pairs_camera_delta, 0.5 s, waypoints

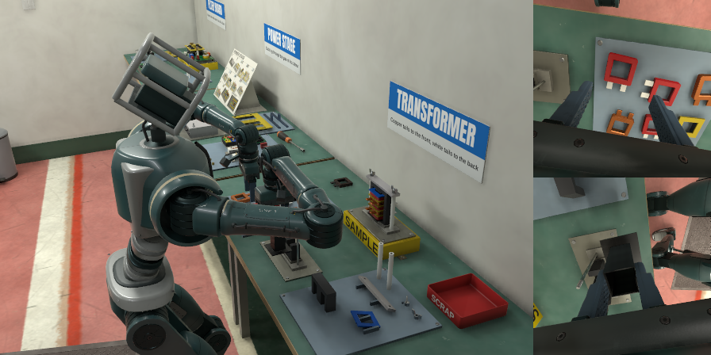R 30 132 1560, 4 90 43, -93 19 -32, 32. L -54 51 1854, 4 90 44, -24 -41 88, 73. Base. Camera 1776, -4 -90 -43

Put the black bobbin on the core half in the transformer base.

R: position x=+20 y=-33 z=+91 rotation rx=+0.3 ry=+1.8 rz=+0.7 grip=-11 | L: position x=+0 y=+0 z=+0 rotation rx=+0.0 ry=+0.0 rz=+0.0 | base forward=+0 left=+0 turn_left=+0.0
